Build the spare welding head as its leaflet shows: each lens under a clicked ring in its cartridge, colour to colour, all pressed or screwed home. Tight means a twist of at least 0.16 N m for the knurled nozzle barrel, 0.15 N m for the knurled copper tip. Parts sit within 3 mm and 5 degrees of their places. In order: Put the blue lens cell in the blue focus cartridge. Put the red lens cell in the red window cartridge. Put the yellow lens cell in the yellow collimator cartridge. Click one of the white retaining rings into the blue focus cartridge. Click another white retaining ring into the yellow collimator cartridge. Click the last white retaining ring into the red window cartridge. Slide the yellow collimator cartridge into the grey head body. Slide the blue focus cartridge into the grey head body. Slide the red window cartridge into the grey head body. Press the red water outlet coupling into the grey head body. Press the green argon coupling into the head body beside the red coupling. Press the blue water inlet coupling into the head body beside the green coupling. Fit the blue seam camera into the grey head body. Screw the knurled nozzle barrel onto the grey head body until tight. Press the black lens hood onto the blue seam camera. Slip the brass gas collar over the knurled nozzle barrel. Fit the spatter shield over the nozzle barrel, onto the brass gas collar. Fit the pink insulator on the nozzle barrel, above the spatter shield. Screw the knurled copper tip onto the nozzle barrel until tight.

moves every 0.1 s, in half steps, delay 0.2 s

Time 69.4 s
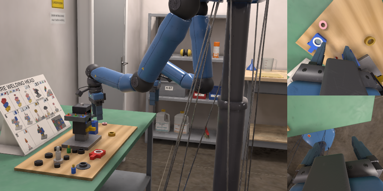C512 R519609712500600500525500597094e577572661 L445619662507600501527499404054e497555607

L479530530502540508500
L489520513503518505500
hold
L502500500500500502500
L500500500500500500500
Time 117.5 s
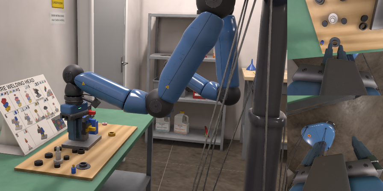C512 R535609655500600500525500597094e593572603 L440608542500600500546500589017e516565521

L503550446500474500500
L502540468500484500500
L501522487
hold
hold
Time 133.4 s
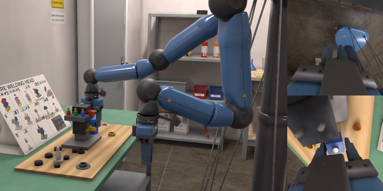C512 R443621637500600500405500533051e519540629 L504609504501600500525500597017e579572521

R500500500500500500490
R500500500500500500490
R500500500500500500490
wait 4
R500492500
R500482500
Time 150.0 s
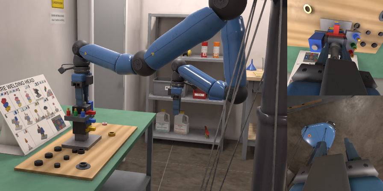C512 R545610662500600500525500597053e602572610 L437587605500600500464500407035e502536560

L498500499500500500510
L498500499500500500508
hold
hold
hold
hold
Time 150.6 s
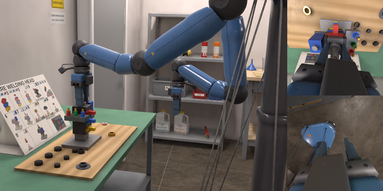C512 R545610662500600500525500597053e602572610 L437587605500600500463500407045e502536560

L502498500500492500500
L502498501500454500500
L502500501500414500500
L500500500498396500500
L500500498498392500500
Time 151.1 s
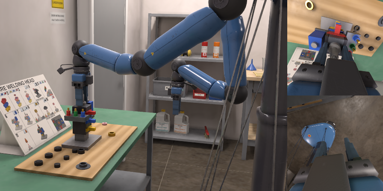C512 R545610662500600500525500597053e602572610 L437587605500600500497500400043e502536560

L500498500500392500500
L500500500500392500500
L500500500500392500500
L502498500500394502500
L502498500500394500500
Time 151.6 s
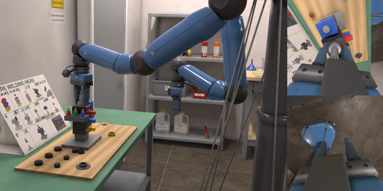C512 R545610662500600500525500597053e602572610 L437587605500600500584499446043e502536560

L500500500500392500500
L498500500500392500500
L502500500500392500500
L502498500500392500500
L500500500500394500500
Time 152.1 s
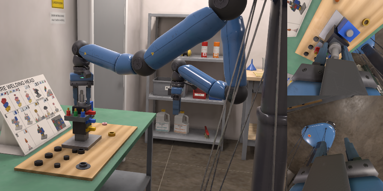C512 R545610662500600500525500597053e602572610 L437587605500600500590500544043e502536560

L500500500500394500500
L500498500500392500500
L500498500500392500500
L500500500500394500500
L500500500500392500500
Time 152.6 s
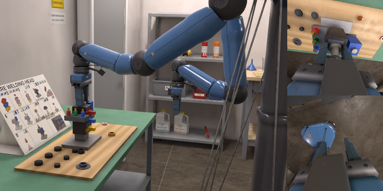C512 R545610662500600500525500597053e602572610 L437587605500600500508500600043e502536560

L500500500500392500500
L502500500500392500500
L502500500500392500500
L500498500500394500500
L500498500500394500500
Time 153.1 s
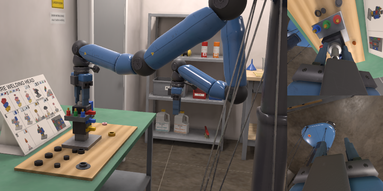C512 R545610662500600500525500597053e602572610 L437587605500600500419500558043e502536560

L500500500500392500500
L500500500500392500500
L500500498500392500500
L500500498498400500500
L502500500498438500500
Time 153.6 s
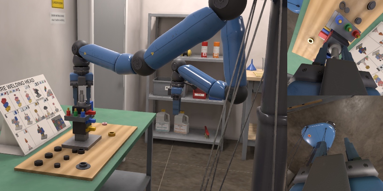C512 R545610662500600500525500597053e602572610 L437587605500600500408500461043e502536560

hold
hold
L500498500500500502460
L500498500500500500460
L500500500500500500460
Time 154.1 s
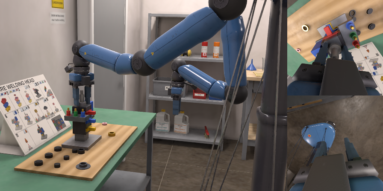C512 R545610662500600500525500597053e602572610 L437587605500600500422500437043e502536560

L500500500500500500464
L500500500500508500500
L500500500500546500500
L500500500500586500500
L500500500500604500500
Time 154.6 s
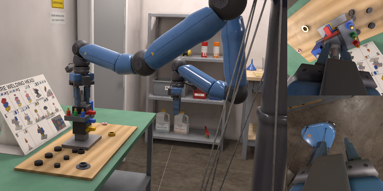C512 R545610661500600500525500597053e602572610 L437587605500600500414500450035e502536560

L500500500500608500500
L500500500500608500500
L502500500500608498500
L502500501500606498500
L502500501500606498500
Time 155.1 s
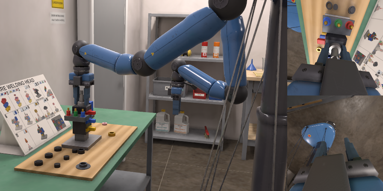C512 R545610662500600500525500597053e602572610 L437587605500600500412500547035e502536560

L502500500500608498500
L504500499500608498500
L504500499500608498500
L504500499500608498500
L504500499500608498500
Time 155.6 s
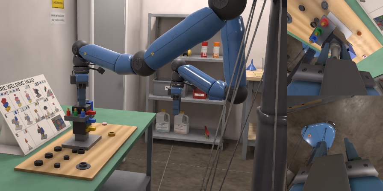C512 R545610662500600500525500597053e602572610 L436587605499600500494500600035e502536560

L503500497500608498500
L503500497498608499500
L503500497498608499500
L503500497500608498500
L503500497500606500500
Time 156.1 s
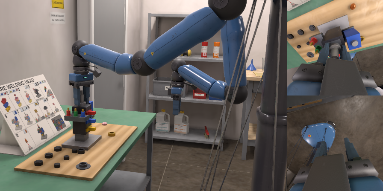C512 R545610662500600500525500597053e602572610 L436587606500600500583500556035e502536560

L503500495500606500500
L503500495500608500500
L501500496498608500500
L501500496498606500500
L501500496500608500500
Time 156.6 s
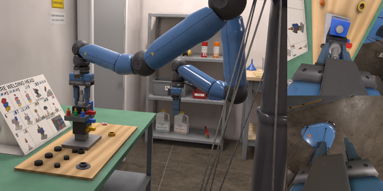C512 R545610662500600500525500597053e602572610 L437587606500600500591500458035e502536560

L499500496500608500500
L499500496500608500500
L499500496500608500500
L499500496500606500500
L500500498500600500500
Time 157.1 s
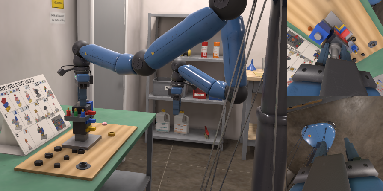C512 R545610662500600500525500597053e602572610 L437587605500600500511500401035e502536560

L500500498500562500500
hold
hold
L500500498500500500500
hold
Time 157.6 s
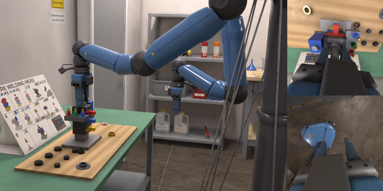C512 R545610662500600500525500597053e602572610 L437587605500600500464500407035e502536560

L500500498500500500510
L500500498500500500508
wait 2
L500500500500492500500
L500500502500454500500
L500498502500414500500
L500498500500398500500
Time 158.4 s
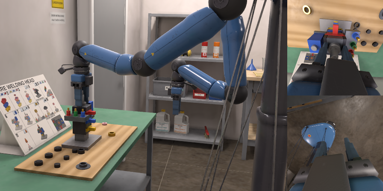C512 R545610661500600500525500597053e602572610 L437588605500600500471500404043e502536560

L500500500500394500500
L500500500500392500500
L500498500500392500500
L500498500498392500500
L502500500498392500500
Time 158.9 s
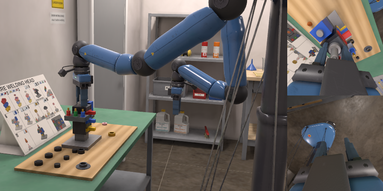C512 R545610662500600500525500597053e602572610 L437588605500600500564500423043e502536560

L502500500500394500500
L500500500500394500500
L500500500500392500500
L500500500500392500500
L500500500500392500500
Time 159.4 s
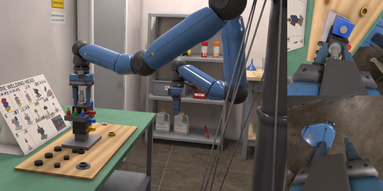C512 R545610662500600500525500597053e602572610 L437587605500600499599500515043e502536560

L500498500500392500500
L502498500500394500500
L501498498500394500500
L500500498500392500500
L500500500500392500500
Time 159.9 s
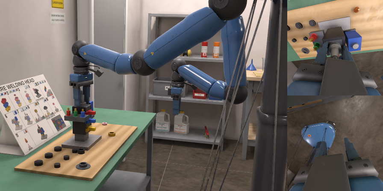C512 R545610662500600500525500597053e602572610 L437587605500600500539500592043e502536560

L500500500500392500500
L500500500500392500500
L500500500498392500500
L500500500498392500500
L500498500500394502500
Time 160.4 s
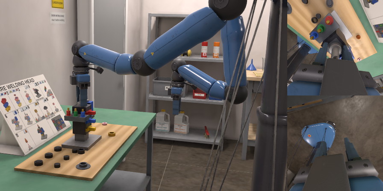C512 R545610662500600500525500597053e602572610 L437588605501600500441500580043e502536560

L502498500500394502500
L502500500500392500500
L500500500500392500500
L500498500500392500500
L500500500500400500500
